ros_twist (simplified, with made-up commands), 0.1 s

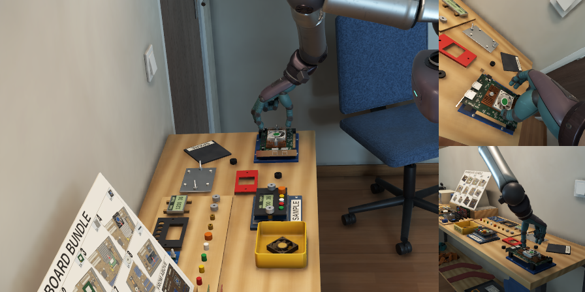R 509 -203 903, 0 0 -100, 100 3 0, 61, tips 15 9 124, 24 85 125, 6 85 126, -10 40 65, -21 39 57. Base. Camera 335 1633 1756, 16 -88 -44, -99 -14 -8

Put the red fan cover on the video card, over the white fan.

twist: {linear: {x: 0.060, y: 0.192, z: 0.012}, angular: {x: 0.00, y: 0.00, z: 0.00}}
gripper: {position: 0.070}
thumb: {thumb_x: 0.000, thumb_y: -0.017, thumb_z: 0.000}
index: {index_x: 0.000, index_y: 0.014, index_z: 0.001}
middle: {middle_x: 0.000, middle_y: 0.013, middle_z: 0.000}
ring: {ring_x: 0.000, ring_y: 0.000, ring_z: 0.000}
little: {little_x: 0.000, little_y: 0.000, little_z: 0.000}
cmd_vel: {linear: {x: 0.000, y: 0.000}, angular: {z: 0.00}}
